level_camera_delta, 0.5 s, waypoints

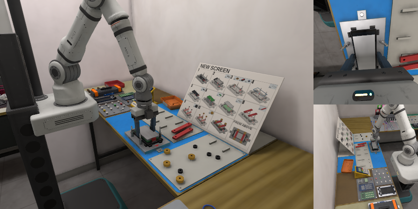R -62 442 804, 0 100 0, 84 0 54, 68. Base. Camera 1305, -1 37 93, 100 3 0

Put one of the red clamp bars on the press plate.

R515461502500499500466 B500500500
